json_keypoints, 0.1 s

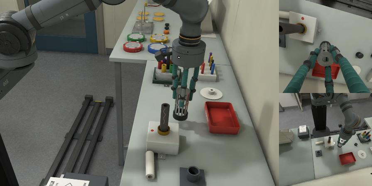R 677 126 112, 0 -1 -100, -83 56 0, 43. Base. Camera 619 -633 613, -10 83 -54, 99 12 1
{"arm": {"points": [677.1, 126.5, 232.0, 702.9, 108.4, 112.0, 650.6, 143.5, 112.0]}, "base": [0.0, 0.0, 0.000]}

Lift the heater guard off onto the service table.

{"arm": {"points": [677.2, 125.7, 203.1, 696.7, 107.2, 83.0, 656.6, 142.9, 83.1]}, "base": [0.1, 0.0, 0.000]}
